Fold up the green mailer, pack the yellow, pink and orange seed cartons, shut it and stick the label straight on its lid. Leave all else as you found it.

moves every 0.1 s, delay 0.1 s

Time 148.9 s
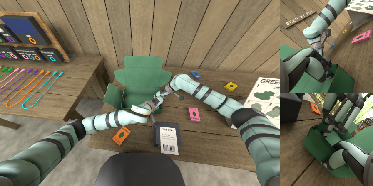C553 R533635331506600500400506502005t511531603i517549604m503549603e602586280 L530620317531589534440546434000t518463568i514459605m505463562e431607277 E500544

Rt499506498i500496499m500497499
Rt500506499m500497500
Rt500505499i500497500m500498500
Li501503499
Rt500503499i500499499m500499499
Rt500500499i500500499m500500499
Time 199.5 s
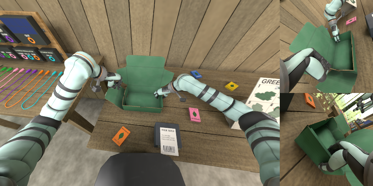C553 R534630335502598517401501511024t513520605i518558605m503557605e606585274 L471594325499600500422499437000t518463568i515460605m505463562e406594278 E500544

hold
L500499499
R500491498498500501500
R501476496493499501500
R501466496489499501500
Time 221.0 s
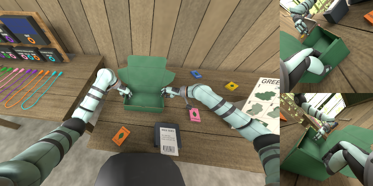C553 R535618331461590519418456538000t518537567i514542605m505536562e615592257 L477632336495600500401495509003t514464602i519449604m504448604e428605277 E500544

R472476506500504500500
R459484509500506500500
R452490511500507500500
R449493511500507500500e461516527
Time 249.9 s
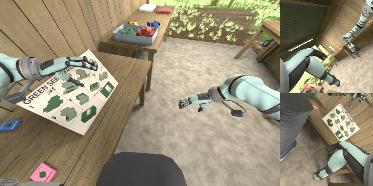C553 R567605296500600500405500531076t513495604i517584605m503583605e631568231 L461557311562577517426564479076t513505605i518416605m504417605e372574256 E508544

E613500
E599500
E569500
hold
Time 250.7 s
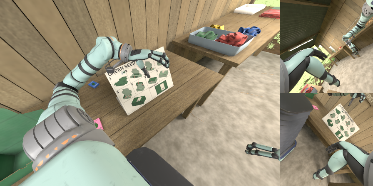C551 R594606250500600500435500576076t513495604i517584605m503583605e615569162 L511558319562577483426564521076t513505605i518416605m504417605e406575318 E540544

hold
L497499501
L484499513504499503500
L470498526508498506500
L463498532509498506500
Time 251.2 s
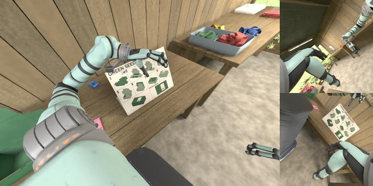C551 R594606250500600500435500576076t513495604i517584605m503583605e615569162 L508558322560578485425562522076t513505605i518416605m504417605e405575317 E540544

L462499533509497506500
L463499532509497507500
L464499532509498508500
L464499532510498508500
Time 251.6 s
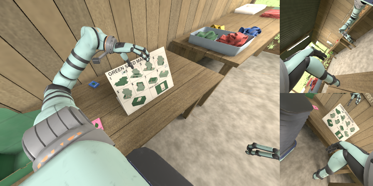C551 R594606250500600500435500576076t513495604i517584605m503583605e615569162 L490558339552585500418550527076t513505605i518416605m504417605e399571312 E540544

L464498532510497507500
L463498532509497507500
L463499532509497507500
L464499532510497507500
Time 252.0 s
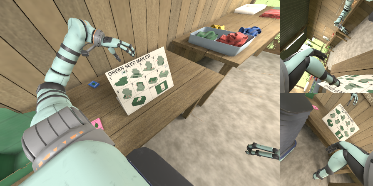C551 R594606250500600500435500576076t513495604i517584605m503583605e615569162 L475558352544589512413539530076t513505605i518416605m504417605e397568311 E540544

L464499533510497508500
L464500533510497508500
L465502532510497508500
L471512533509497507500
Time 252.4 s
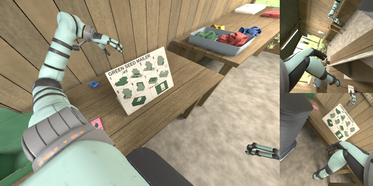C551 R594606250500600500435500576076t513495604i517584605m503583605e615569162 L459559367534590526409526531076t513505605i518416605m504417605e397564312 E540544

L479522533508497506500
L488531530507498505500
L495538527506498505500
L499541525505498504500
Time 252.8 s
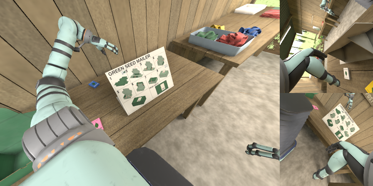C551 R594606250500600500435500576076t513495604i517584605m503583605e615569162 L449571384525589538406514530076t513505605i518416605m504417605e401568315 E540544

L500541524505498504500
L500541524505499504500
L500541525506499504500
L501542525506498504500
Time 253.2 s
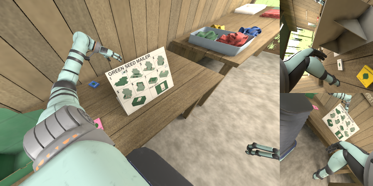C551 R594606250500600500435500576076t513495604i517584605m503583605e615569162 L449587394520588544405508529076t513505605i518416605m504417605e406575318 E540544

L501543523505498503500
L500544518504499503500
L500546512503499502500
L501548505
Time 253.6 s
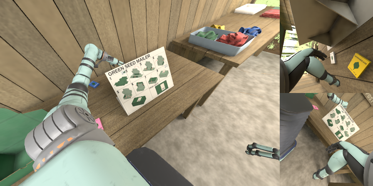C551 R594606250500600500435500576076t513495604i517584605m503583605e615569162 L448607405516585550404502528076t513505605i518416605m504417605e415582321 E540544

L501545500
L500527499
hold
L500499498500500501500
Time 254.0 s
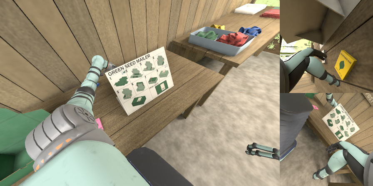C551 R594606250500600500435500576076t513495604i517584605m503583605e615569162 L449625406515585551404501527076t513505605i518416605m504417605e421589321 E540544

hold
L500498499
hold
L500504500i500502500m500501500
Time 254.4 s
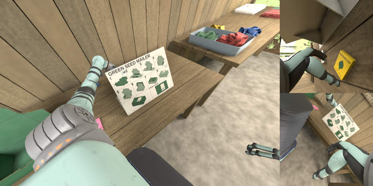C551 R594606250500600500435500576076t513495604i517584605m503583605e615569162 L449626406515585551404500527076t513505605i518416605m504417605e421589321 E540544

L501514500500499500500t500492501i500507501m500504500
L502518500t500499499i500502500m500502500
L501516500t500493501i500505501m500503500
L501514499t500503499i500498500m500499500
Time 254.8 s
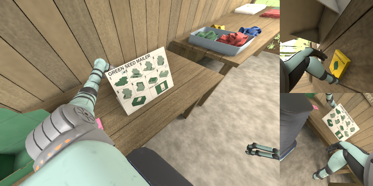C551 R594606250500600500435500576076t513495604i517584605m503583605e615569162 L449632407514585551404500527068t513501605i518420606m504419605e423590321 E540544

L500514499
L499510499t500503499
hold
hold
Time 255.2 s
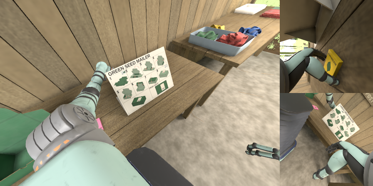C551 R594606250500600500435500576076t513495604i517584605m503583605e615569162 L449638407514585551404500527071t513503604i518419606m504418605e425591322 E540544

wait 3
L501497499i500499499
hold
Li500499500
hold
hold
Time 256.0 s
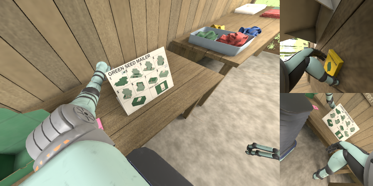C551 R594606250500600500435500576076t513495604i517584605m503583605e615569162 L449638407514585551404500526072t513503604i518418605m504418605e425591322 E540544

Lt500494500i500505500m500505500
hold
Lm500505500
Lt500495500i500505500m500505500
Lt500495500i500505500m500505500
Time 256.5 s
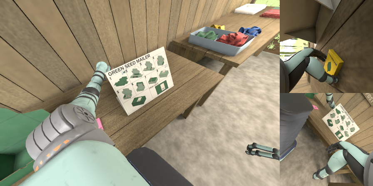C551 R594606250500600500435500576076t513495604i517584605m503583605e615569162 L449638407514585551404500527062t513497604i518423605m504423605e425591322 E540544

Lt500495500i500505500m500505500
Lt500495500i500505500m500505500
Lt499500500i500505500m500505500
Lt500497500i500502500m500501500
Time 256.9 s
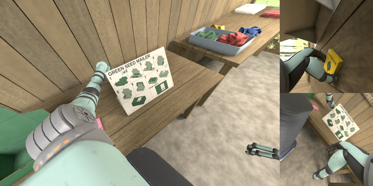C551 R594606250500600500435500576076t513495604i517584605m503583605e615569162 L449638407514585551404500527053t513494604i517428605m504428605e425591322 E540544

Lt500492500i500503500m500501500
Lt501489500i500503500
Li500504500m500502500
Li500505500m500503500
Li500506500
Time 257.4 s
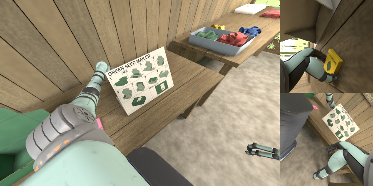C551 R594606250500600500435500576076t513495604i517584605m503583605e615569162 L449638407514585551404500527051t513492605i518428605m504428605e425591322 E540544

hold
L500492499
L500480499
L500467499
L499456498
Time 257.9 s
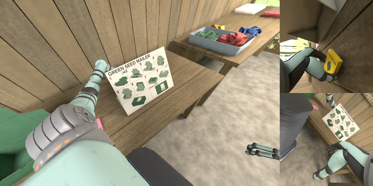C551 R594606250500600500435500576076t513495604i517584605m503583605e615569162 L449632407514585551404500526051t513492605i518428605m504428605e424591321 E540544

L499450497
L500447496
L500447491499500499500
L500449484498501498500
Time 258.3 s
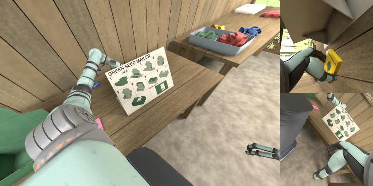C551 R594606250500600500435500576076t513495604i517584605m503583605e615569162 L449611406514585551403500526051t513492605i518428605m504428605e418585321 E540544

L499451478496502497500
L499452474495502496500
L499453472495502496500
L499454471495502496500
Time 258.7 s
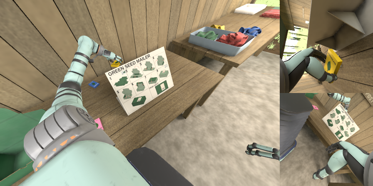C551 R594606250500600500435500576076t513495604i517584605m503583605e615569162 L449587394519587545404506528051t513492605i518428605m504428605e406575318 E540544

L499454471495502496500
L499454472495502496500
L503455471495502496500
L508459468494502495500
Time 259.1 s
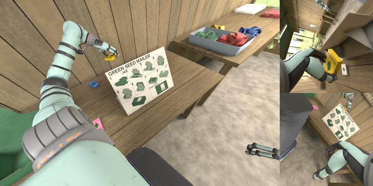C551 R594606250500600500435500576076t513495604i517584605m503583605e615569162 L449569383524589539405512530051t513492605i518428605m504428605e400567315 E540544

L516468465492504495500
L526481464490507494500
L533490464489509494500
L537495465489509494500
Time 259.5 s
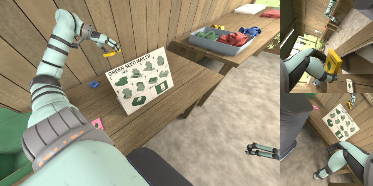C551 R594606250500600500435500576076t513495604i517584605m503583605e615569162 L461558366534591523410524536051t513492605i518428605m504428605e397561313 E540544

L538497465489509493500
L538498465489509493500
L537498465489509494500
L537498465489509494500
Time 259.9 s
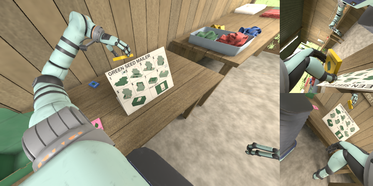C551 R594606250500600500435500576076t513495604i517584605m503583605e615569162 L476558352542591505416536541051t513492605i518428605m504428605e398562314 E540544

L538498465489508493500
L539498465489508493500e519519513
L538498465489509493500e526525516
L539498466489509494500e525521515
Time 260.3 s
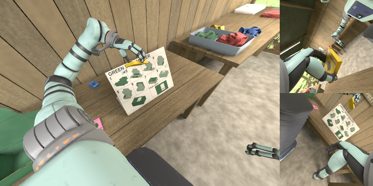C551 R594606250500600500435500576076t513495604i517584605m503583605e615569162 L495557334549585482427551545051t513492605i518428605m504429605e406569320 E540544

L539498466489508494500
L539498465489508493500
L530498472492506494500
L514498487
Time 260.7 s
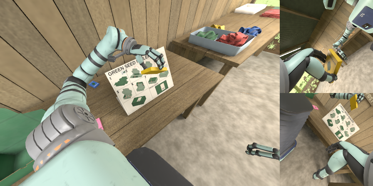C551 R594606250500600500435500576076t513495604i517584605m503583605e615569162 L510557320552578465435562544051t513492605i518428605m504429605e415574325 E540544

L502498497499501498500
hold
hold
E491500
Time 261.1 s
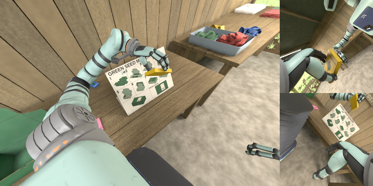C551 R594606250500600500435500576076t513495604i517584605m503583605e615569162 L512557319553577463438564544051t513492605i518428605m504429605e418576326 E540544

E468500
E436500
E406500
E388501
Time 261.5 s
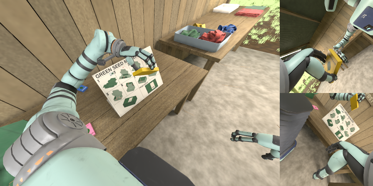C552 R588606266500600500423500564076t513495604i517584605m503583605e624568182 L496557319558577472431564533051t513492605i518428605m504429605e402576311 E530544

E388501
E406500
E439500
hold
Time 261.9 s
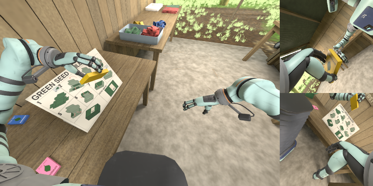C553 R562605300500600500403500524076t513495604i517584605m503583605e631568241 L455556308564576501424564499051t513492605i518428605m504429605e375575259 E504544

hold
hold
hold
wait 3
B498500505
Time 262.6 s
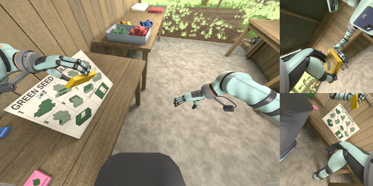C553 R557605304500600500402500517076t513495604i517584605m503583605e629568250 L450556305564576505424564494051t513492605i518428605m504429605e373575250 E500544

B492501515
B486501527
B480502539
B474502550
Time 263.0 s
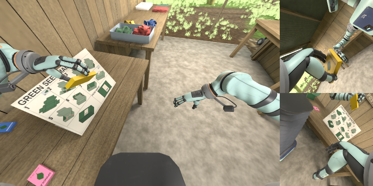C553 R556605304500600500402500517076t513495604i517584605m503583605e629567248 L450556304564577505424564494051t513492605i518428605m504429605e373575249 E500544

L499498497 B470502559
B467502565
B464502570
B462502573
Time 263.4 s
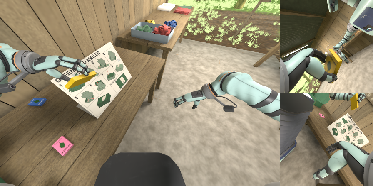C553 R557605304500600500402500517076t513495604i517584605m503583605e628568251 L450556305564576505424564494051t513492605i518428605m504429605e372575244 E500544

B462502574
B463502573
B465502569
B468501563
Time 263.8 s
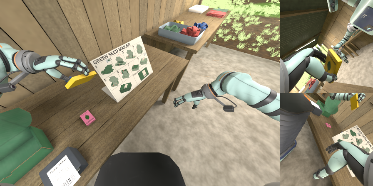C553 R557605304500600500402500517076t513495604i517584605m503583605e630568250 L450556305564576505424565494051t513492605i518428605m504429605e373575251 E500544

B472501555
B477502546
B482502536
B488501524
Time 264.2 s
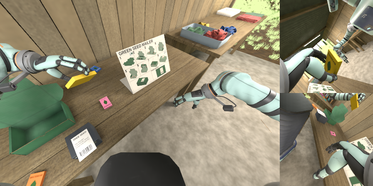C553 R557605305500600500402500517076t513495604i517584605m503583605e629568252 L450556305564576505424564494051t513492605i518428605m504429605e373576249 E500544

B494500511
B498502507
B500507514
B499512526
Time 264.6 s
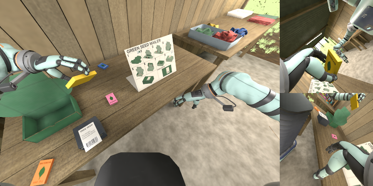C553 R556605305500600500402500517076t513495604i517584605m503583605e627568252 L450556305564577505424564494051t513492605i518428605m504429605e371575250 E500544

B497517538
B496523548
B496527558
B495530565
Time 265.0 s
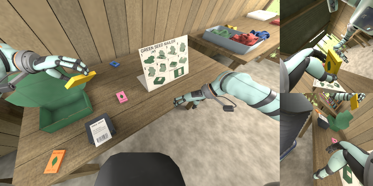C553 R556605304500600500402500517076t513495604i517584605m503583605e626568253 L450556305564577505424564494051t513492605i518428605m504429605e370575247 E500544

B494532570
B493534573
B493534574
B494533573
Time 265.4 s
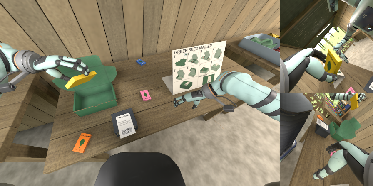C553 R556605304500600500402500517076t513495604i517584605m503583605e629567249 L450556305564577505424564494051t513492605i518428605m504429605e373575250 E500544

B494532570
B495529564
B495526556
B496522546
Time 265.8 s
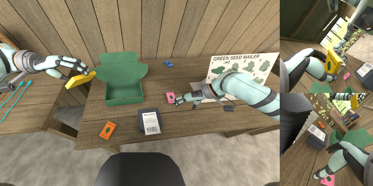C553 R557605304500600500402500517076t513495604i517584605m503583605e630568250 L450556305564576505424565494051t513492605i518428605m504429605e374575250 E500544

B497516536
B499510524
B500505511
hold
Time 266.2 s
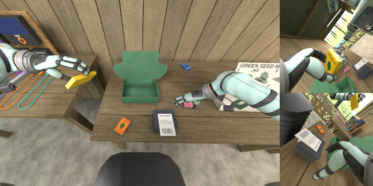C553 R557605305501600500402501517076t513495604i517584605m503583605e631568250 L450556305564576505424565494051t513492605i518428605m504429605e374575251 E500544

hold
hold
hold
hold
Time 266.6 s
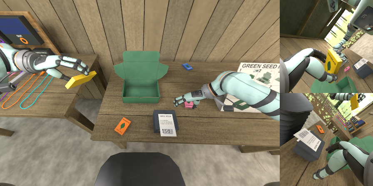C553 R556605304500600500402500517076t513495604i517584605m503583605e629568250 L450556305564577505424564494051t513492605i518428605m504429605e373575250 E500544

hold
hold
hold
hold
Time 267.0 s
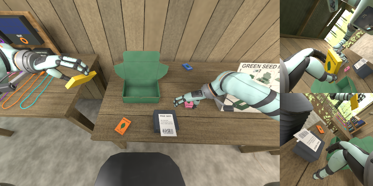C553 R557605304500600500402500517076t513495604i517584605m503583605e630568250 L450556305564576505424564494051t513492605i518428605m504429605e373575251 E500544

L514511510502500505500
L528524521504500511500
L533528525504500512500
L533528525504499512500
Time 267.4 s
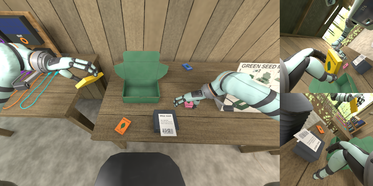C553 R557605305500600500402500517076t513495604i517584605m503583605e630568250 L456562310558581507419558496051t513492605i518428605m504429605e376575257 E500544

L533528524505499513500
L533527524505499513500
L532527524505499512500
L532528524505499512500
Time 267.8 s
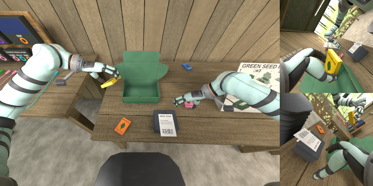C553 R557605304500600500402500517076t513495604i517584605m503583605e629568250 L472577323540591513408540499051t513492605i518428605m504429605e387576274 E500544

L533528525505499512500
L533528524505500512500
L533529524505500513500
L533529524505499513500
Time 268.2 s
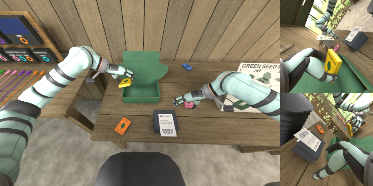C553 R557605304500600500402500517076t513495604i517584605m503583605e629568250 L484589333525595518403525501051t513492605i518428605m504429605e398576283 E500544

L532529524506499512500
L530531522506499512500
L524534517504499510500
L516537512503500506500
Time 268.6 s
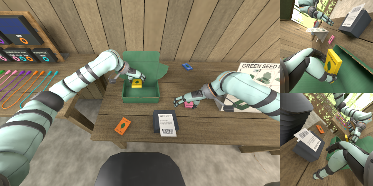C553 R556605304500600500402500517076t513495604i517584605m503583605e629567250 L497603344506597525400506501051t513492605i518428605m504429605e415577293 E500544

L508540506502500503500
L502541501
L500541499
L499539499
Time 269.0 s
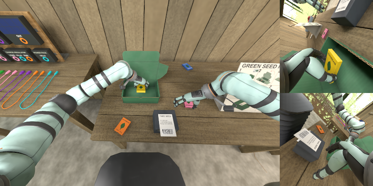C553 R556605304500600500402500517076t513495604i517584605m503583605e629567249 L502621348500596527400500501051t513492605i518428605m504429605e423584292 E500544

L499527499
L499514499
L499509499
L499508498
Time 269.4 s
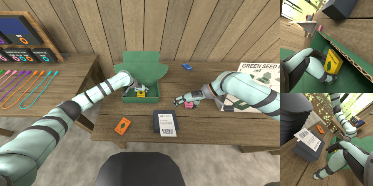C553 R556605304500600500402500517076t513495604i517584605m503583605e629567249 L502634348500596527400500501051t513492605i518428605m504428605e425590289 E500544

L499504499
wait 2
Lt500493500i499504500
Lt500498500i500501500m500501500
L499499499t500501500i500499500m500499500
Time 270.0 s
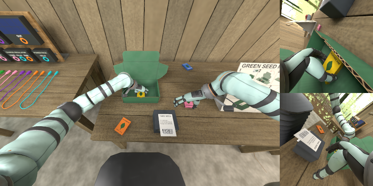C553 R556605304500600500402500517076t513495604i517584605m503583605e629568250 L502636348500596528400500501054t513494605i518427605m504427605e426591289 E500544

Lt500501500i500499500m500498500
Lt500502500i500498500m500498500
Lt500502500i500497500m500497500
Lt500506500i500494500m500495500
Lt500506500m500495500
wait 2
